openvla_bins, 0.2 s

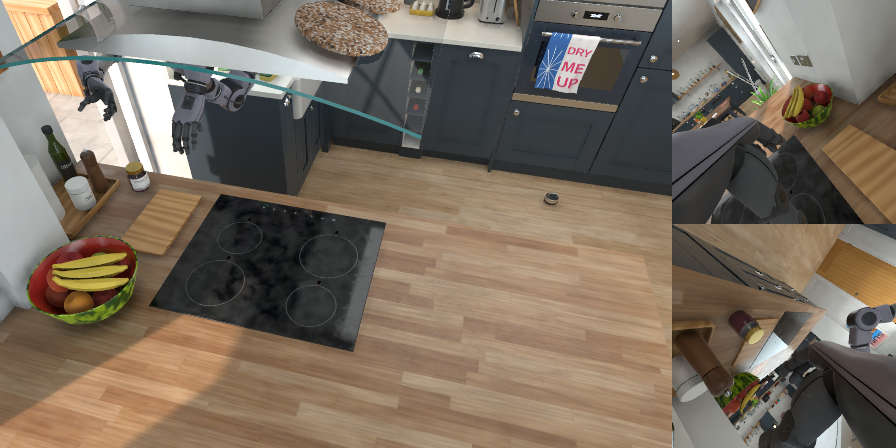R -862 -397 1731, -13 77 -62, 94 29 16, 72, tips 15 3 125, 24 90 125, 5 90 125, -15 91 122, -37 89 109. L -443 -259 1471, 0 71 70, 35 -66 67, 96, tips 15 12 123, 26 -105 124, 5 -106 125, -16 -106 122, -40 -102 103. Base. Camera 1192, 0 -71 -70

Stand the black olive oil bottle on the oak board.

122 133 129 132 197 110 190 128 128 128 128 128 128 128 128 128 128 128 128 128 128 128 128 128 128 128 128 128 255 128 128 128 128 128 128 128 128 128 128 128 128 128 128 128 128 128 128
